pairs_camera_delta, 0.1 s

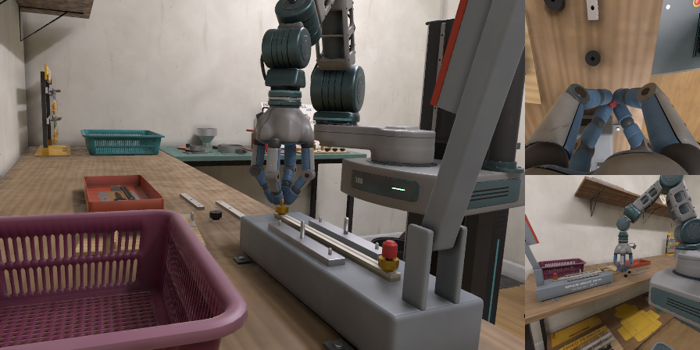R 34 36 805, -3 99 15, 93 9 -35, 9, tips 0 -13 157, 14 0 157, 0 15 158, -14 0 157. Camera 230, 3 -99 -15

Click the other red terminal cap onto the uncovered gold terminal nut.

position x=+1 y=-38 z=-27 rotation rx=+0.2 ry=+0.0 rz=-0.1 grip=-9 thumb thumb_x=+0 thumb_y=+13 thumb_z=-7 index index_x=-17 index_y=+0 index_z=-10 middle middle_x=-1 middle_y=-20 middle_z=-11 ring ring_x=+20 ring_y=+0 ring_z=-11
